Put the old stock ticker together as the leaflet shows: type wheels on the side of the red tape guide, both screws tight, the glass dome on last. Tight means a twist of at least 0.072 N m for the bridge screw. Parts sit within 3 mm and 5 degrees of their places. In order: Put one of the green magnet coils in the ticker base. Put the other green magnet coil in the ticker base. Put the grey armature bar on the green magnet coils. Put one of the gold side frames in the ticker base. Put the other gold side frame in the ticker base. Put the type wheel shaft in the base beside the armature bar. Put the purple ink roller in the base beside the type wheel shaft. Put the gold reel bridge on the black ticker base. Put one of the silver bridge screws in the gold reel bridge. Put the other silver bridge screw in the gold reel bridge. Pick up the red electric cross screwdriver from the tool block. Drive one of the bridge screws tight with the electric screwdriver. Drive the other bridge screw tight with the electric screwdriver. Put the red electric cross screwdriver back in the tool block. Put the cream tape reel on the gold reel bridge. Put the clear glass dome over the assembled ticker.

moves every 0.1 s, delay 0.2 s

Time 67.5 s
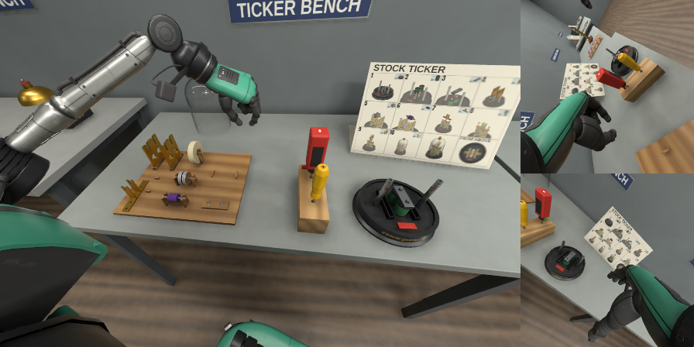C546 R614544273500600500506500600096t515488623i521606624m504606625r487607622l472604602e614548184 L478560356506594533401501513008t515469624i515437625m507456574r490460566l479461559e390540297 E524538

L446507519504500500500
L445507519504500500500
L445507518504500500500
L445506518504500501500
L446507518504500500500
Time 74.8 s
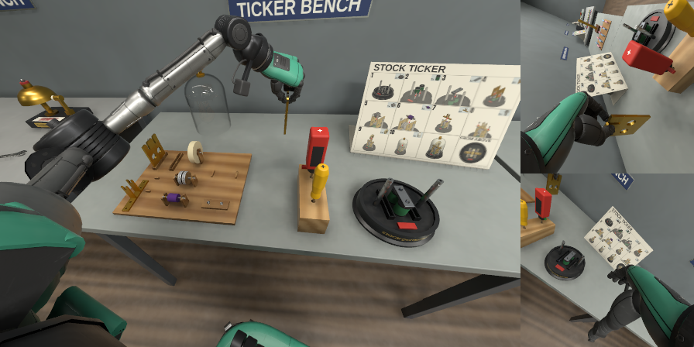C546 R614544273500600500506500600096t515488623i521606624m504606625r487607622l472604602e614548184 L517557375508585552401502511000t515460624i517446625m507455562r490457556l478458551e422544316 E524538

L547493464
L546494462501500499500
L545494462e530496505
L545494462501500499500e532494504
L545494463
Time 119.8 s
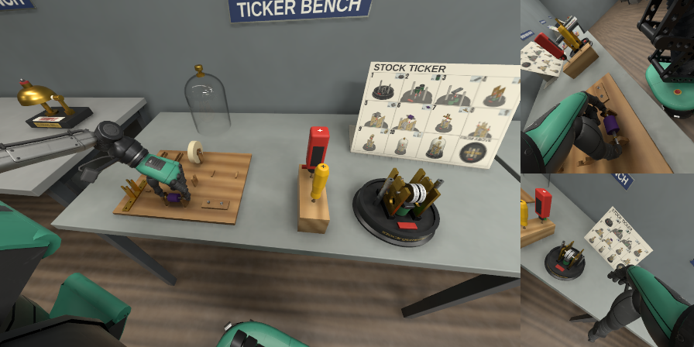C546 R614544273500600500506500600096t515488623i521606624m504606625r487607622l472604602e614548184 L428607336500600499401500515044t514495624i515416625m507457572r490460563l479461557e375531271 E524538

Lm500500497r500500497l500500498
hold
Lm500500497r500499497l500500498
hold
Lt502487500m500500497l500499498
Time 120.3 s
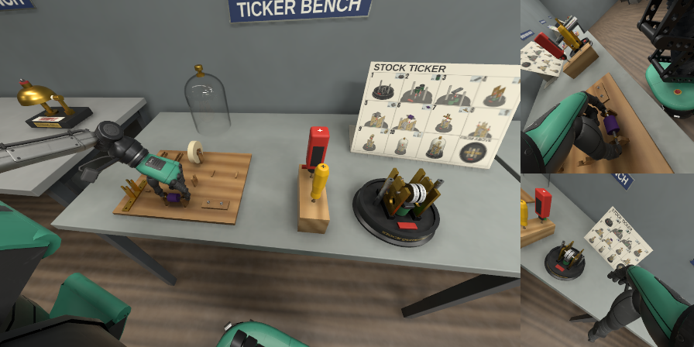C546 R614544273500600500506500600096t515488623i521606624m504606625r487607622l472604602e614548184 L428607336500600499401500515043t514495624i515417625m507457567r490460559l479460554e375531271 E524538

hold
L501493498m500499498r500499499l500499499
L501480498e497502494
L507467498e498502494
L518457498t504485500i501510500m500499499r499499499l500499499
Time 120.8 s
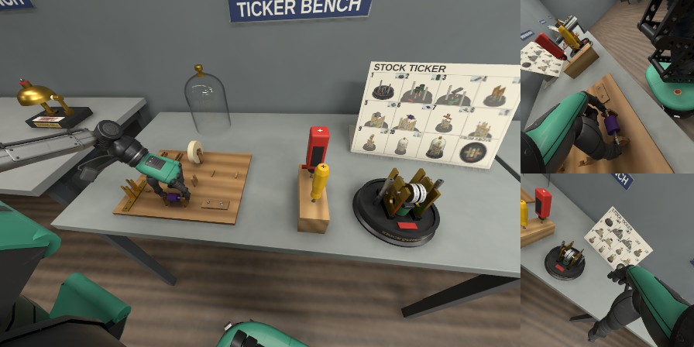C546 R614544273500600500506500600096t515488623i521606624m504606625r487607622l472604602e614548183 L428604336500600499401500515043t514495624i515419625m507456563r490459557l478459552e374532270 E524538

L530458498t500489499i500509499
L541462498t499491499i500509499r499499499
L539473499499499500500t498501500i499501501m500502512r500502510l501503509
L523486499t499499501i499500502
Lt500498501i500501501
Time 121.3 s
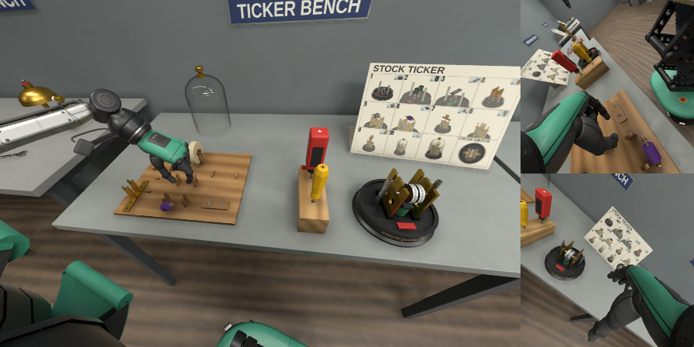C546 R614545273500600500506500600096t515488623i521606624m504606625r487607622l472604602e614548184 L442586335499600499401499515017t515477624i515434624m507456565r490459558l478459553e375532272 E524538

Lt500496500i500506500
L499500500500500500500t500494500i500507500
L500500500t500495500
Lt500495500i501506500
Lt500495500i501507500
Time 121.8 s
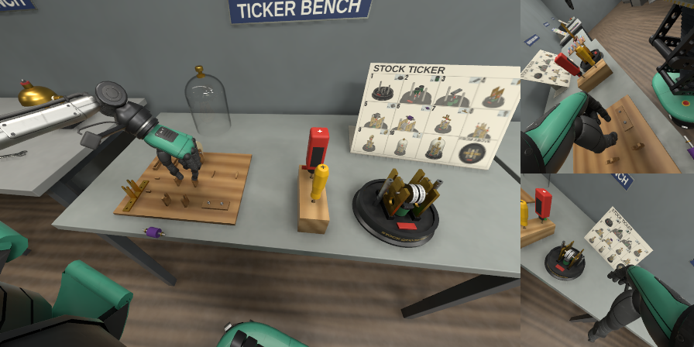C546 R614544273500600500506500600096t515488623i521606624m504606625r487607622l472604602e614548184 L444585335499600499401499514010t515472624i515439626m507457574r490460566l479461560e375532273 E524538

Lt500495500i501507500
Lt500495500i501507500
Lt500495500
R500500500 Lt500495500
Lt500495500
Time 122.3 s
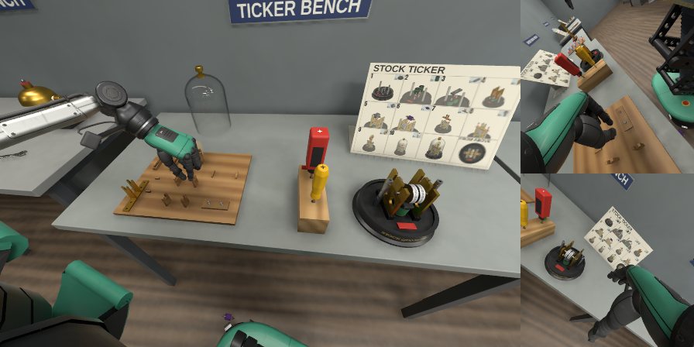C546 R614544273500600500506500600096t515488623i521606624m504606625r487607622l472604602e614548184 L444585335499600499401499514000t515465625i517448626m507457574r490460566l479461560e375532273 E524538

Lt500494500
Li499500500
Lt500495498i500504499m500500499r500500499l500500499
Lt501492496i502508497m500500498r500500498l500499498
Lt501489495i502512495m500500497r500500497l501500497
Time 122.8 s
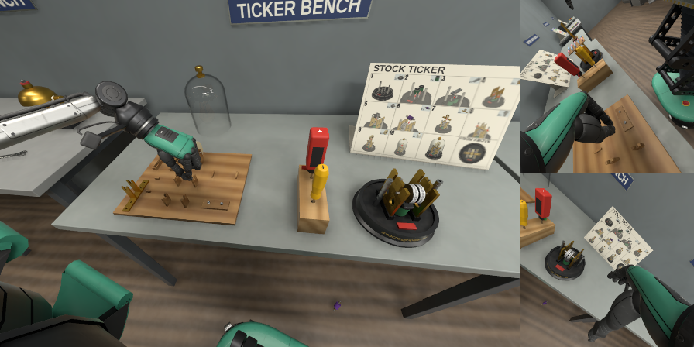C546 R614545273500600500506500600096t515488623i521606624m504606625r487607622l472604602e614548184 L444585335499600499401499514000t515460625i517449626m507457574r490460566l479461560e375532273 E524538

Lt501488496i502512496m500500497r500500497l501499497
Lm500500497r500500497
Lm500500497r500500497l501500498
Lm500500497r500500497l500500498
Lm500500497l500500498
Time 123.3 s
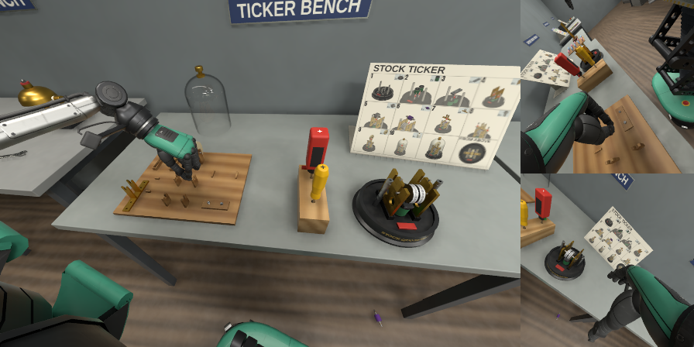C546 R614545273500600500506500600096t515488623i521606624m504606625r487607622l472604602e614548184 L444585335499600499401499514000t515460624i517450625m507457569r490460561l479460556e375532273 E524538

Lm500500497r500499497l500500498
Lm500500497l500499498
Lm500500497r500499498l500499498
Lm500499498r500499498
Ll500499499
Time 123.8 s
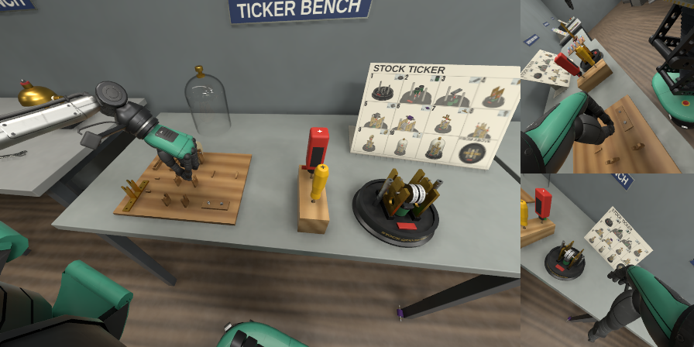C546 R614545273500600500506500600096t515488623i521606624m504606625r487607622l472604602e614548184 L444585335499600499401499514000t515460624i517450625m507457565r490459558l478459552e375532273 E524538

Lm500499499r500499499l500499499
Lm500499499r500498499
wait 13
B497495500
B492487500
B486479500
B481472500
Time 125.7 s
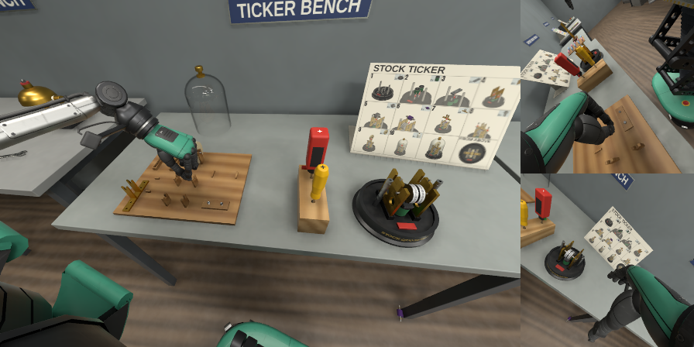C546 R614544273500600500506500600096t515488623i521606624m504606625r487607622l472604602e616548182 L444585335499600498401500514000t515460624i517450625m507455563r490457556l478458551e377531271 E524538

B477466499
B475461499
B473458499
B472456500
B471457500
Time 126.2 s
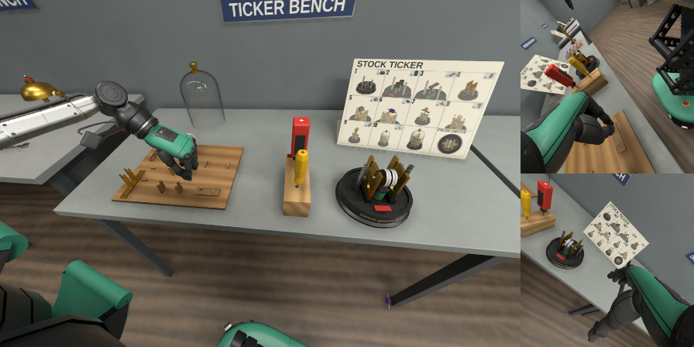C546 R614544273500600500506500600096t515488623i521606624m504606625r487607622l472604602e616548182 L444585335499600499401499514000t515460624i517450625m507455563r490457556l478458551e377532271 E524538

B473459499
B475462499
B479467499
B482473500
B487481500
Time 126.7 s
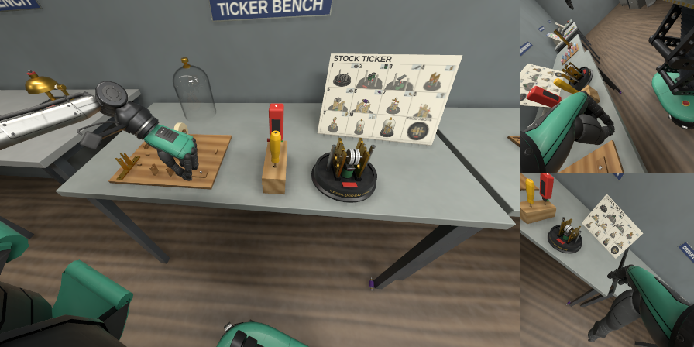C546 R614545273500600500506500600096t515488623i521606624m504606625r487607622l472604602e615548183 L444585335499600499401499514000t515460624i517450625m507455563r490457556l478458551e376532272 E524538

B493489500
hold
hold
hold
hold
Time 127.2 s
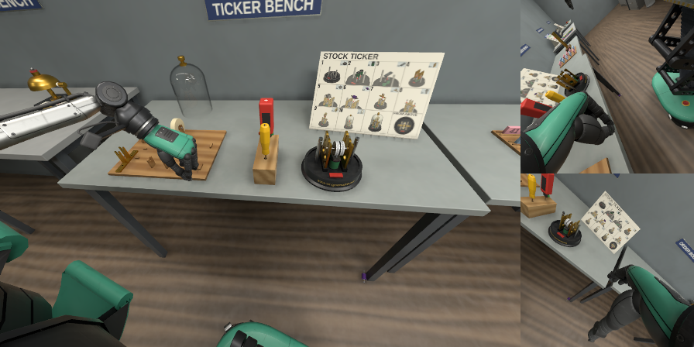C546 R614545273500600500506500600096t515488623i521606624m504606625r487607622l472604602e614548184 L444585335499600499401499514000t515460624i517450625m507455563r490457556l478458551e375532274 E524538

hold
hold
hold
hold
L498508492500496501500
